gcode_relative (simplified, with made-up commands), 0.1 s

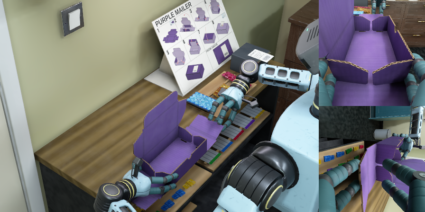R 446 -148 850, -9 88 -47, -4 47 88, 31, tips 19 -24 131, 19 23 131, -19 23 131, -19 -24 132. L 444 146 830, 9 -95 -29, -100 -10 0, 112, tips 18 61 131, 19 -68 130, -19 -66 131, -19 62 133. Base. Camera -275 907 1879, 54 -58 -61, -73 -69 1

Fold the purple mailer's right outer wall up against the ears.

T1 G91 G1 X5.3 Y4.8 Z9.1 A0.7 B0.1 C0.1 S26.3
T1 M100 (thumb) 0.0 2.6 -0.9
T1 M100 (index) 0.0 -4.6 -1.1
T1 M100 (middle) 0.0 -3.9 -1.0
T1 M100 (ring) 0.0 4.1 -1.0
T2 G91 G1 X0.0 Y0.0 Z0.0 A0.0 B0.0 C0.0 S97.6
